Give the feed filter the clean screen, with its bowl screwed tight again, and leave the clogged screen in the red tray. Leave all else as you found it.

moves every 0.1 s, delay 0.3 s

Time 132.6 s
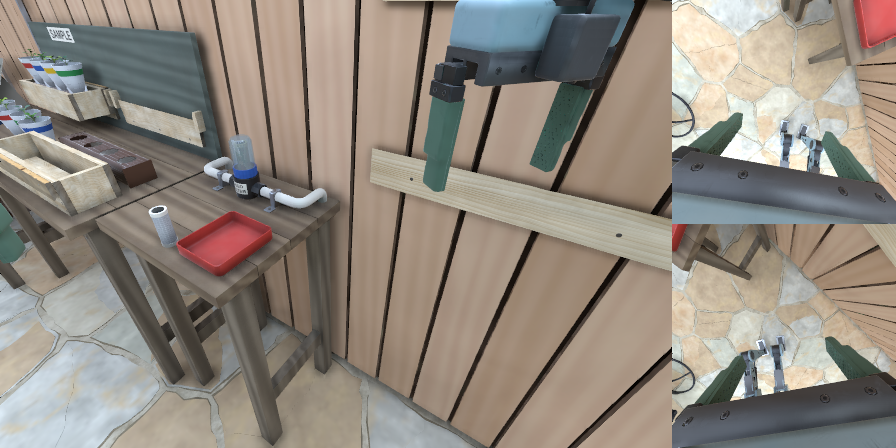C535 R535536314500600500595500531110e602510294 L413549298500600500595500532110e379514232

hold
B500501500
B502502498
B504505496
B506508494
B508510493
B509513491
B511515489
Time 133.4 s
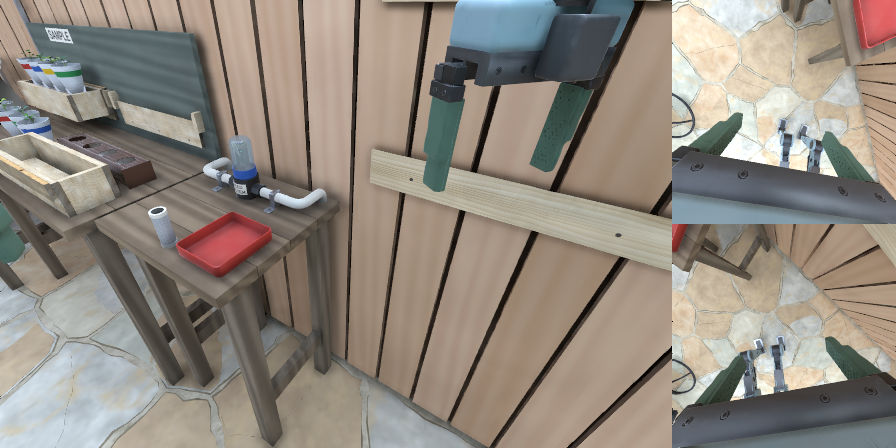C535 R535536314500600500595500531110e602510294 L413548298500600500595500532110e379514232

B513517487
B515519485
B517522483
B518524482
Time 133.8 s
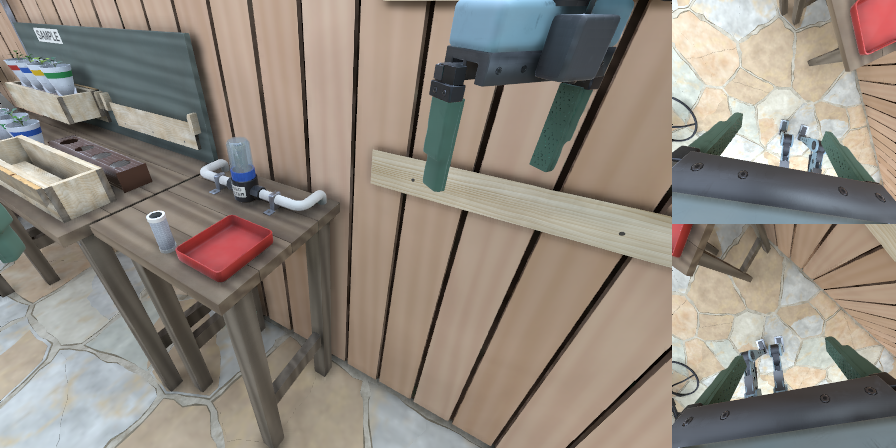C535 R535536314500600500595500531110e602510294 L413548298500600500595500532110e379514232

B519526481
B521528480
B523529478
B524531477
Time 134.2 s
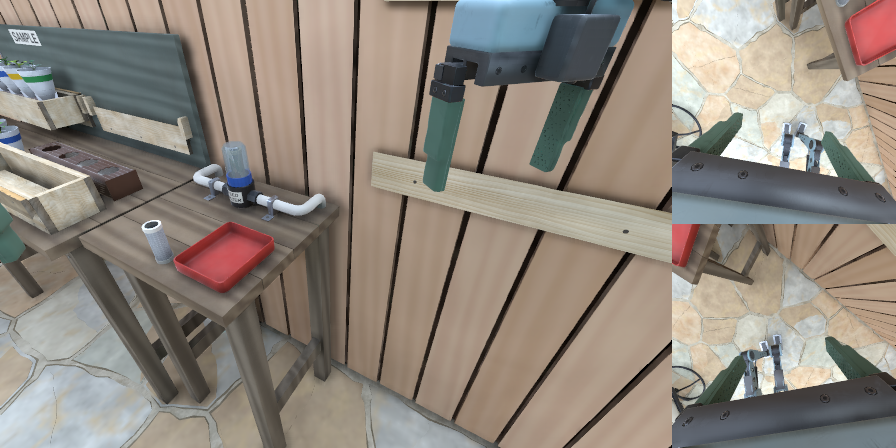C535 R535536314500600500595500531110e602510294 L413549298500600500595500532110e379514232

B525532475
B526534474
B527535474
B528536473
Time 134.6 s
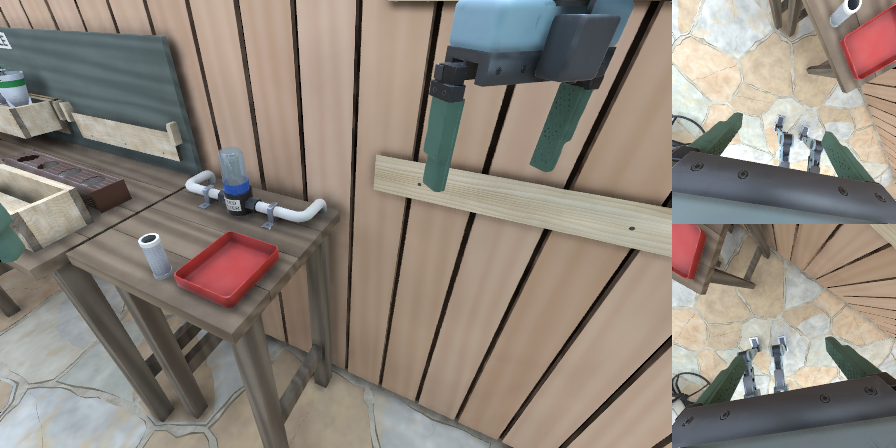C535 R535536314500600500595500531110e602510294 L413548298500600500595500532110e379514232

B529537472
B529538471
B530539471
B530539471
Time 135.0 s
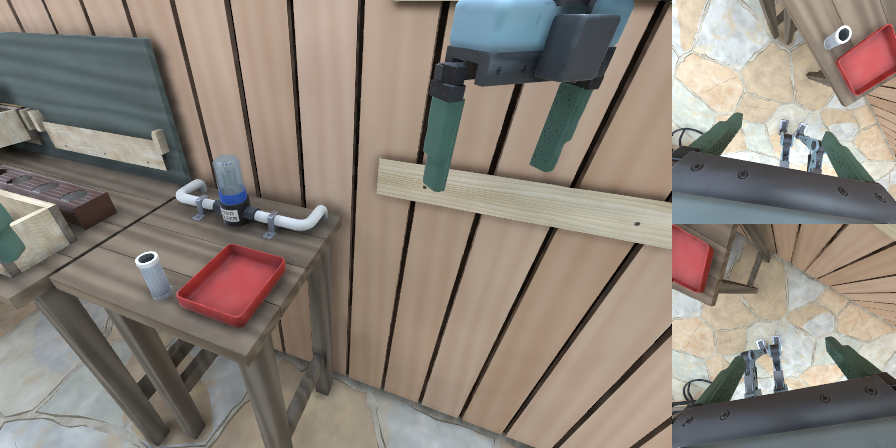C535 R535536314500600500595500531110e602510294 L413549298500600500595500532110e379514232

B531539470
B531539470
B531540470
B531540470
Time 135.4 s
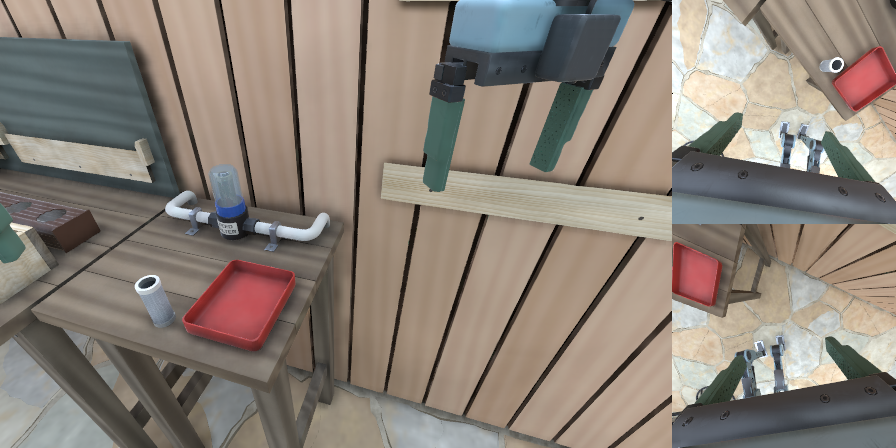C535 R535536314500600500595500531110e602510294 L413549298500600500595500532110e379514232

B530539470
B530539471
B530538471
B529537472
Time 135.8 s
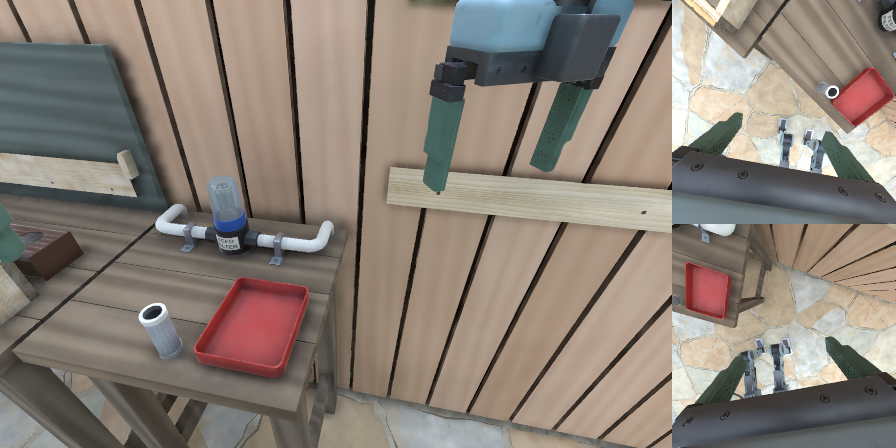C535 R535536314500600500595500531110e603510294 L413549298500600500595500532110e379514232

B528537472
B528536473
B527534474
B525533476
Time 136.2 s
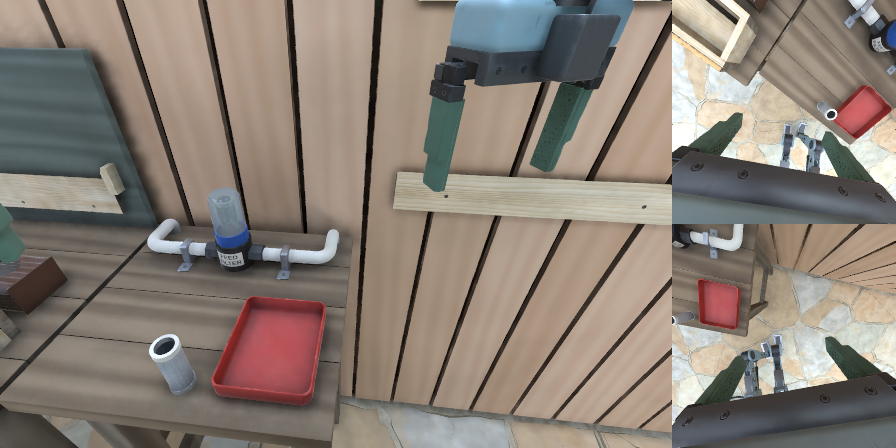C535 R535536314500600500595500531110e603510294 L413549298500600500595500532110e379514232

B524532476
B523530477
B522528479
B520526480
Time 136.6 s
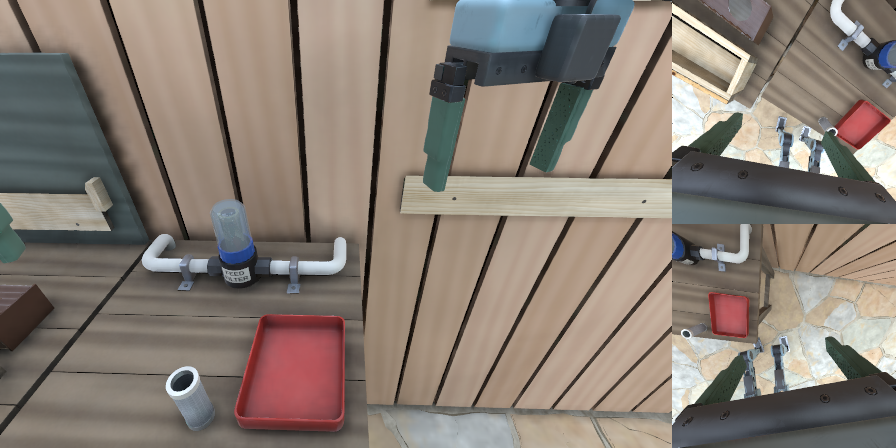C535 R535536314500600500595500531110e602510293 L413549298500600500595500532110e379514232

B519524482
B517523483
B515521485
B514518486
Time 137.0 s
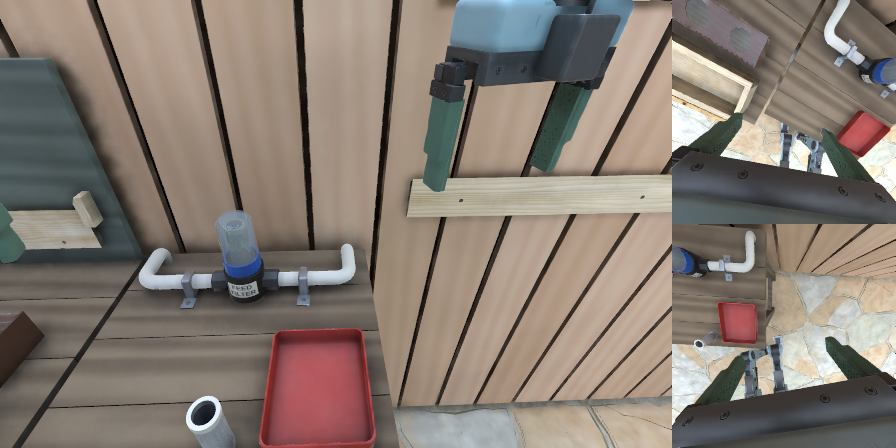C535 R535536314500600500595500531110e603510293 L413549298500600500595500532110e379514232

B512516488
B510514490
B508511492
B507508494
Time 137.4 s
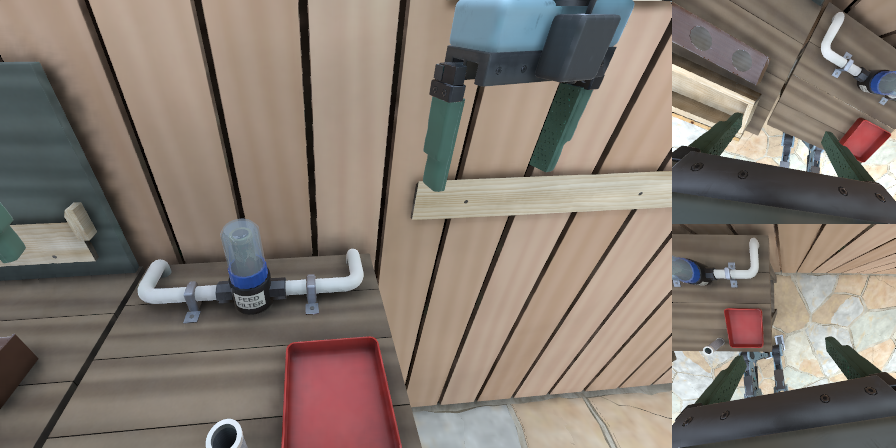C535 R535536314500600500595500531110e603510294 L413549298500600500595500532110e379514232

B505506495
B503504497
hold
hold
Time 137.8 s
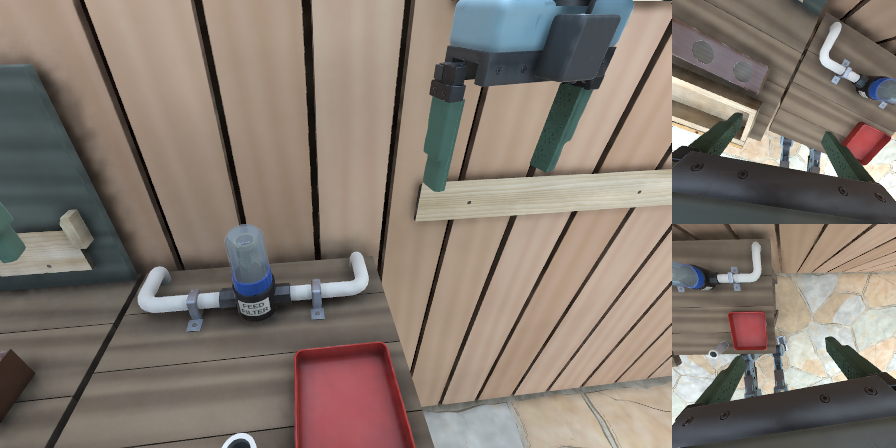C535 R535536314500600500595500531110e603510294 L413549298500600500595500532110e379514232

hold
hold
hold
L509501507500501500475
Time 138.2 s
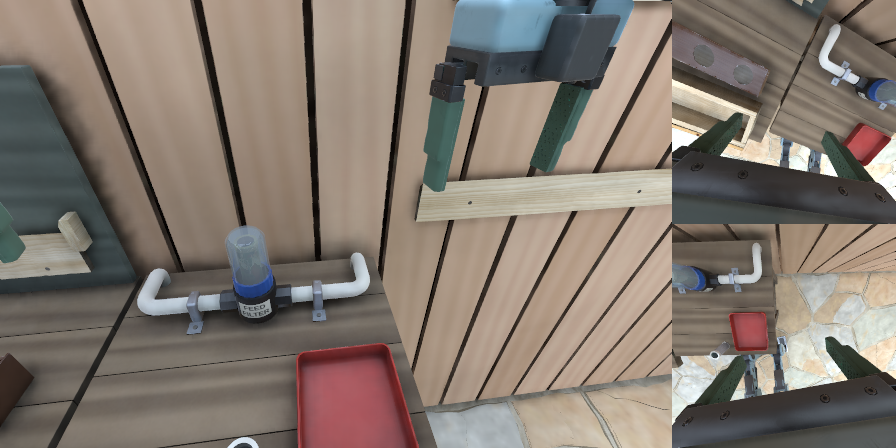C535 R535536314500600500595500531110e602510294 L413549298500600500595500532110e379514232

L520502515
L531503523500502500500
L537504527500502500500
L541504530500502500500e532496532
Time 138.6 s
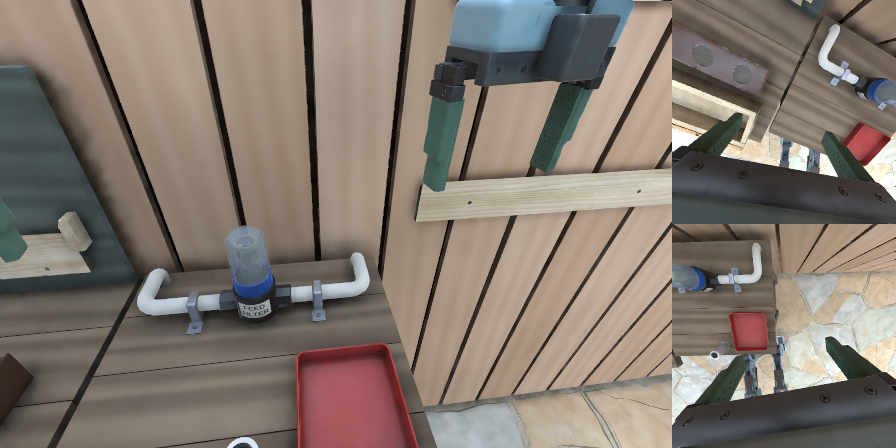C535 R535536314500600500595500531110e603510294 L414549299500600500595500532109e380514233

L542504531500503500500e536495531
L542504531500503500500
L542504531500503500500
L542504531501502500500
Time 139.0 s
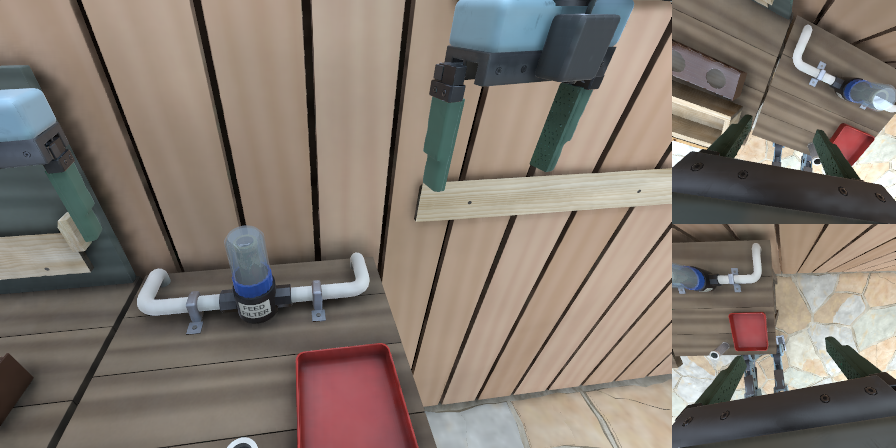C535 R535536314500600500595500531110e602510294 L429550310500600500596500529085e391513246

L542504531501502500500
L541505530501503500500
L539507529501503500500
L530516522
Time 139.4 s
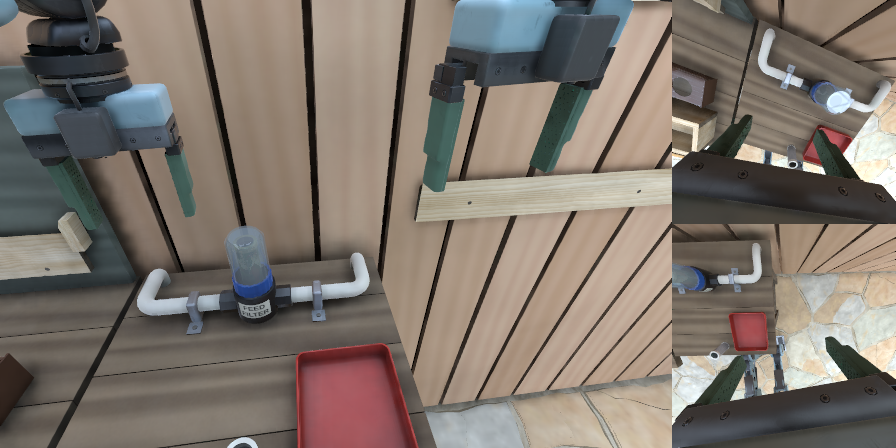C535 R535536314500600500595500531110e602510294 L448552323500600499597500525085e409513259

L519525514500501500500
L508526507
L502521503
L499512501
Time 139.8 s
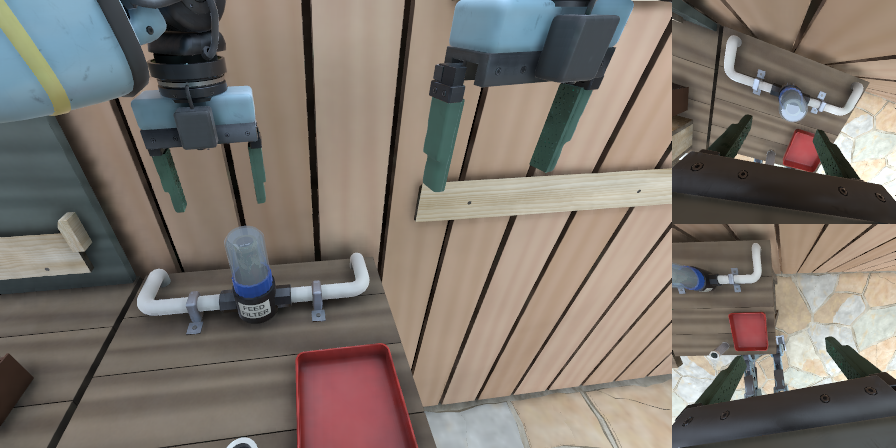C535 R535536314500600500595500531110e602510294 L464556334500600500598500522085e430517267

hold
hold
hold
L500508500500501500490
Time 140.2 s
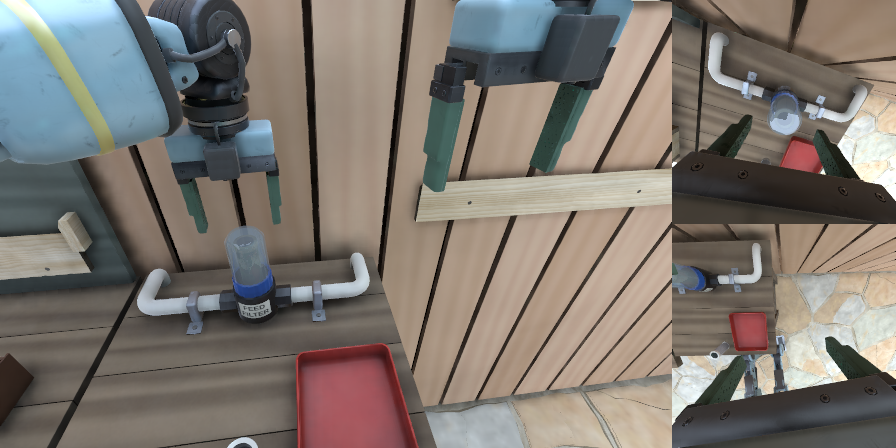C535 R535536314500600500595500531110e602510294 L466565336500600499598500521085e431522269

L500518500
L499526501500502500500e494507501
L499528502e493509500
L499527501500502500500
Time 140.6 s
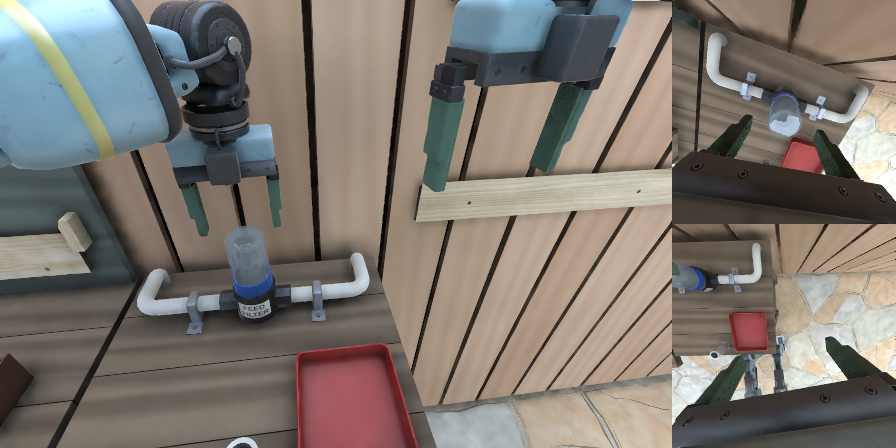C535 R535536314500600500595500531110e602510294 L466567337500600500598500520078e430522269

L500526500500502500500
L500521500
L500516500500501500500
L500509500
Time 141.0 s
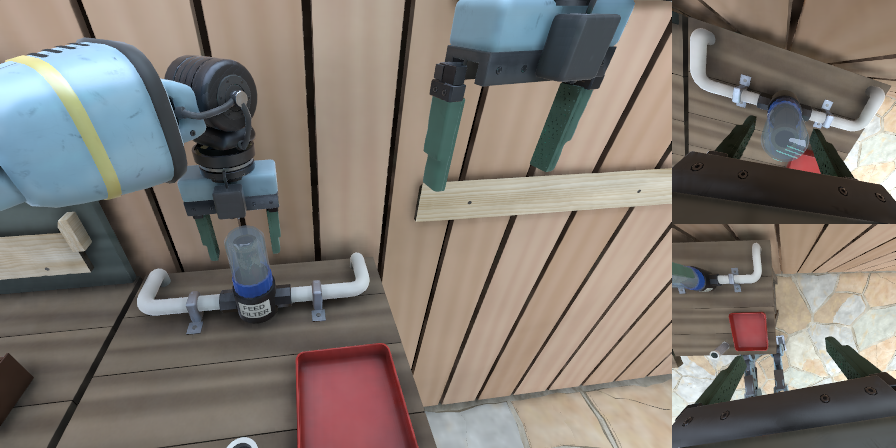C535 R535536314500600500595500531110e602510294 L466579337500600500598500518075e428527270

hold
hold
hold
L500500500500500500460
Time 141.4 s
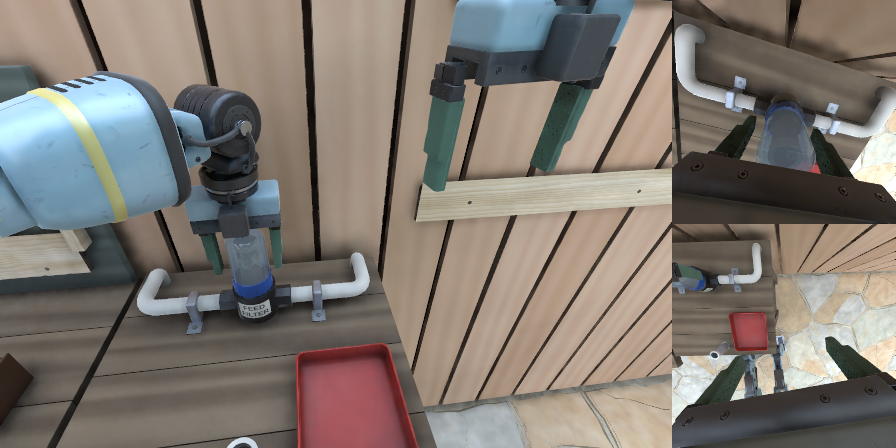C535 R535536314500600500595500531110e602510294 L466585337500600500599500516075e427530271

L500500500500500500460
L500500500500500500460
L500500500500500500460
L499499500500500500490
L499499500500500500490
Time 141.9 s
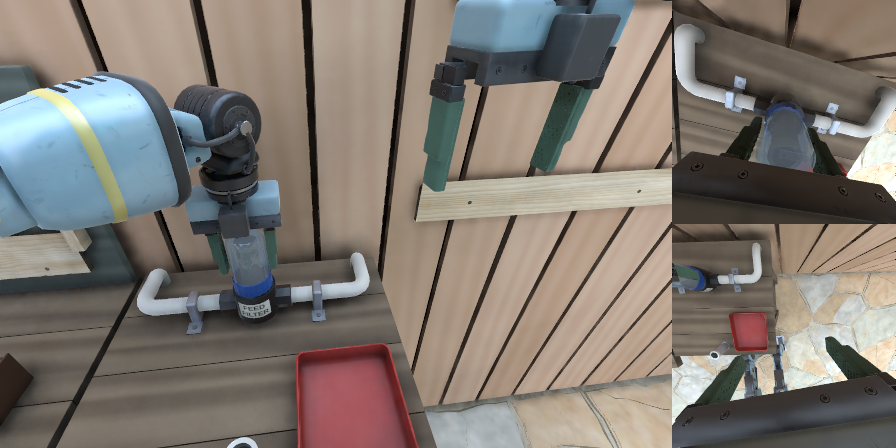C535 R535536314500600500595500531110e602510294 L466585337500600500599500516057e427530271

L499499500500488500490
L499499500500466500500
L499499500500449500500
L499499500500444500500
L499499500500444500500
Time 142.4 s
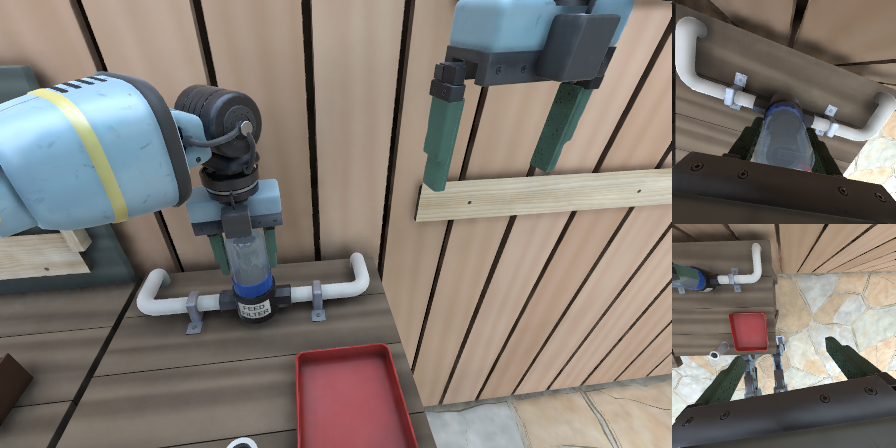C535 R535536314500600500595500531110e602510294 L466585337500600500596500528057e427530271

L499499500500444500500e501494499
L499499500500444500500
L499499500500444500500
L499499501500444500500
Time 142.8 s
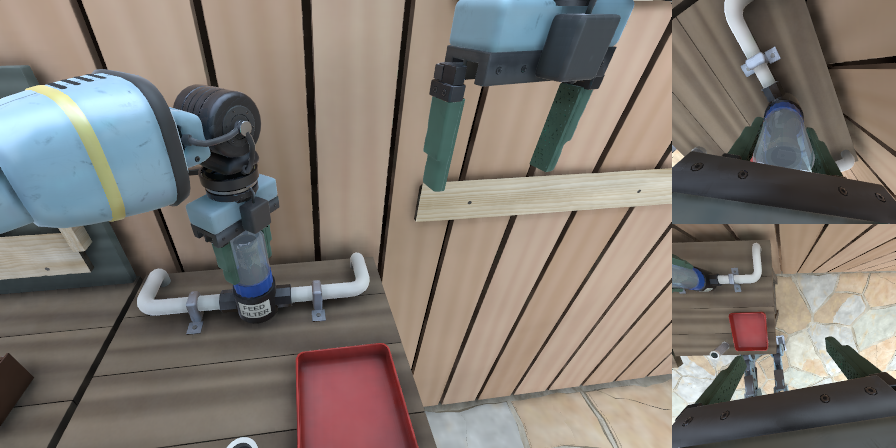C535 R535536314500600500595500531110e602510294 L466584337500600500545500589057e427529271

L500499501500444500500e505491499
L499499501500444500500
L499499501500445500500
L499499502500445500500
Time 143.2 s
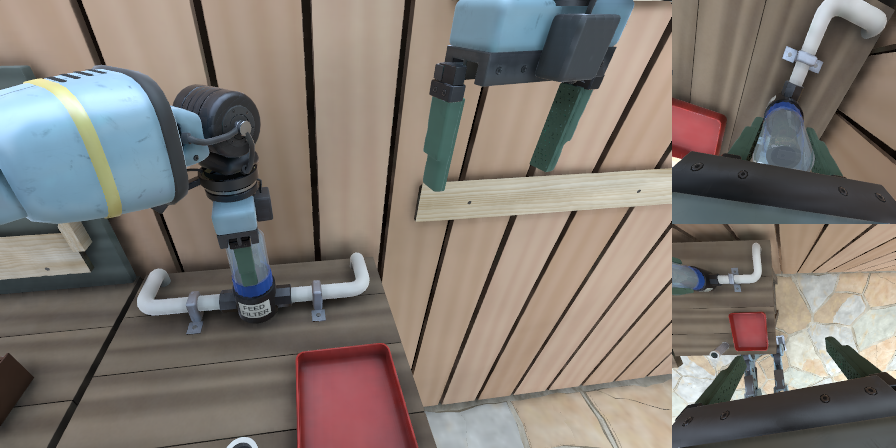C535 R535536314500600500595500531110e602510294 L466584337500600500465500594057e427527270

L499499502500444500500
L499499502500444500500
L499499502500444500500
L498499502500444500500
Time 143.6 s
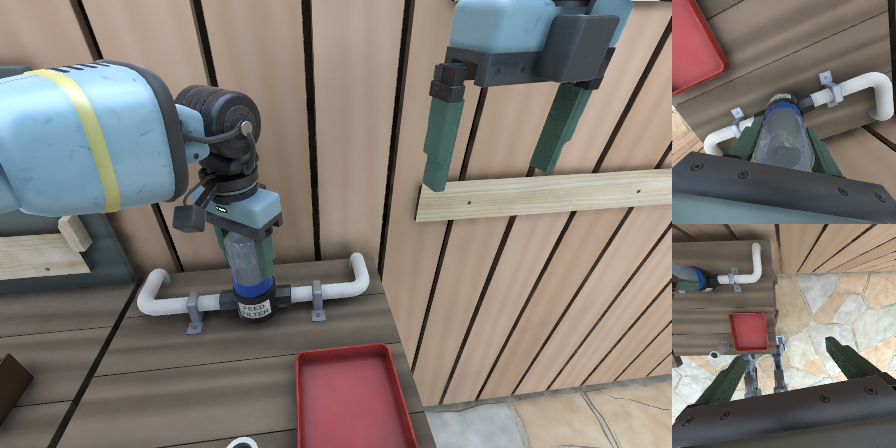C535 R535536314500600500595500531110e602510294 L466584337500600500407500538057e428524270

L498499502500444500500e507491498
L498499502500444500500
L498499502500444500500
L498499502500444500500
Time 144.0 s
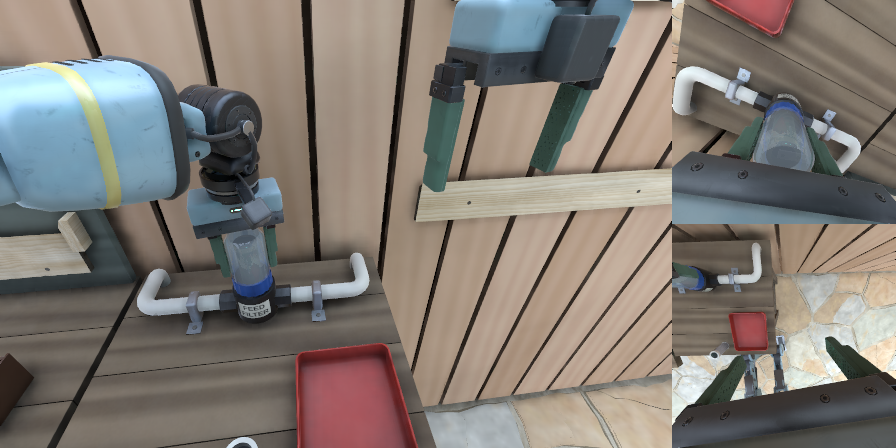C535 R535536314500600500595500531110e602510294 L466584337500600500409500458057e430522269

L497499502500444500500
L497499501500444500500
L497499501500444500500
L497500501500457500500
